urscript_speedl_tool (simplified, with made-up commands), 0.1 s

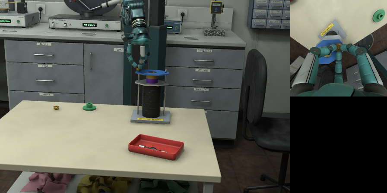R -14 358 1602, 0 100 0, -29 0 96, 14, tips 0 -15 153, 13 8 152, -13 7 153. Base. Camera 602, 1 30 95, 100 -3 0

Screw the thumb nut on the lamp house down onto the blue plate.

speedl(in_tool([0.001, 0.002, -0.016, 0.00, 0.01, -0.86]), a=5)
rq_move(230)
set_thumb([0.000, 0.000, 0.000])
set_index([0.000, 0.000, 0.000])
set_middle([0.000, 0.000, 0.000])
set_base([0.000, 0.000, 0.00])
